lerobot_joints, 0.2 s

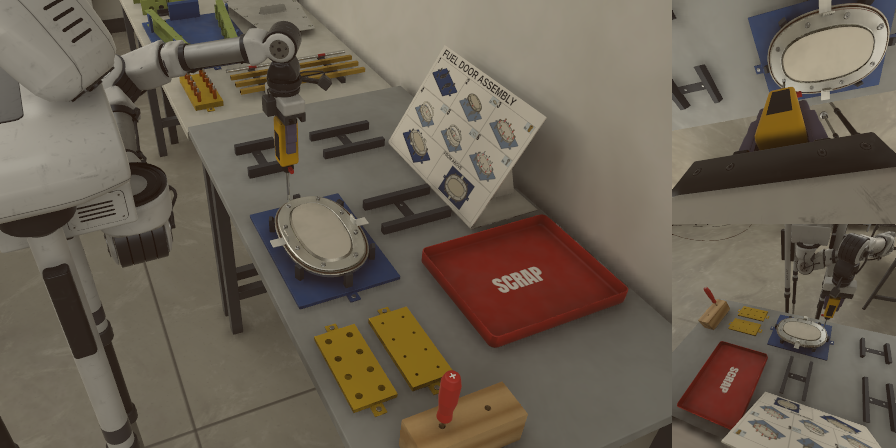R joints -89 110 66 114 62 103 -32, 589 178 1071, 0 1 -100, 1 -100 -1, 42. Torso joints 587. Base. Camera 191 -951 1788, 33 71 -62, 91 -41 1
{"j1.pos": -89.0, "j2.pos": 109.6, "j3.pos": 66.2, "j4.pos": 113.5, "j5.pos": 62.1, "j6.pos": 102.8, "j7.pos": -32.3, "grip.pos": 38, "t1.pos": 586.7, "forward.pos": 0.0, "left.pos": 0.0, "turn_left.pos": 0.0}

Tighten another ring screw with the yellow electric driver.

{"j1.pos": -86.0, "j2.pos": 110.2, "j3.pos": 67.8, "j4.pos": 110.3, "j5.pos": 62.9, "j6.pos": 102.7, "j7.pos": -31.9, "grip.pos": 29, "t1.pos": 586.8, "forward.pos": 0.0, "left.pos": 0.1, "turn_left.pos": 0.0}
